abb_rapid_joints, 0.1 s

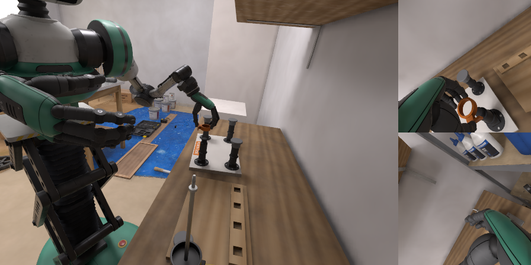R joints 17 16 -4 134 51 -71 94, 459 -52 410, 17 99 -3, 91 -17 -39, 96, tips 15 -12 123, 21 106 124, 4 106 125, -13 107 122, -28 104 102. L joints -19 38 29 140 27 -93 38, 352 401 205, 1 1 -100, -86 -52 -1, 46, tips 15 -19 124, 21 -80 125, 3 -80 125, -12 -71 122, -27 -84 110. Torso joints 316. Base. Camera 748 -215 503, -51 75 -42, 80 59 9
T_ROB_R: MoveAbsJ [17.3,15.8,-3.9,133.8,50.6,-71.0,94.3], vmax, fine, tool0;
T_ROB_R: g_MoveTo 96.0;
T_ROB_R: Set_thumb [15.0,-12.0,123.1];
T_ROB_R: Set_index [21.1,105.7,124.2];
T_ROB_R: Set_middle [4.0,106.3,125.3];
T_ROB_R: Set_ring [-12.5,106.7,121.6];
T_ROB_R: Set_little [-28.1,104.4,102.2];
T_ROB_L: MoveAbsJ [-18.8,38.2,28.6,139.5,26.8,-93.0,38.3], vmax, fine, tool0;
T_ROB_L: g_MoveTo 45.7;
T_ROB_L: Set_thumb [15.3,-18.9,124.1];
T_ROB_L: Set_index [21.1,-79.5,125.5];
T_ROB_L: Set_middle [3.2,-79.6,125.4];
T_ROB_L: Set_ring [-12.3,-71.4,122.0];
T_ROB_L: Set_little [-27.3,-83.9,109.6];
Set_torso [316.3];
Set_base [0.0,0.0,0.0];

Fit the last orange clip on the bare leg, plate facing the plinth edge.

T_ROB_L: MoveAbsJ [-19.0,38.0,28.2,139.2,26.4,-92.4,38.2], vmax, fine, tool0;
T_ROB_L: g_MoveTo 31.2;
T_ROB_L: Set_thumb [19.4,-60.2,108.4];
T_ROB_L: Set_index [20.2,-51.8,118.5];
T_ROB_L: Set_middle [4.4,-63.0,121.3];
T_ROB_L: Set_ring [-12.4,-72.0,122.0];
T_ROB_L: Set_little [-27.3,-84.4,109.6];
